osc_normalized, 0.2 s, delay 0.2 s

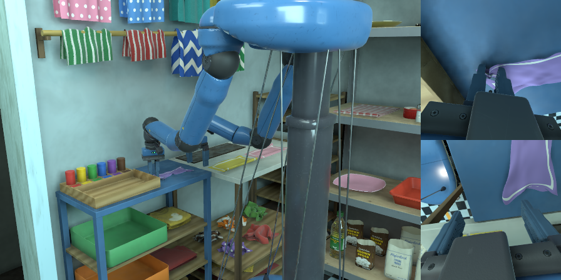R 500 -92 780, -4 0 -100, 100 0 -4, 94. L 599 87 743, 0 0 -100, -50 -87 0, 19. Base. Camera -752 1151 1323, 66 -71 -24, -73 -68 -1

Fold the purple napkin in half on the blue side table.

[0.000, 0.000, 0.000, 0.000, 0.000, 0.000, -1.00, 0.001, 0.001, 0.068, 0.000, 0.000, 0.000, 0.59, 0.000, 0.000, 0.000]
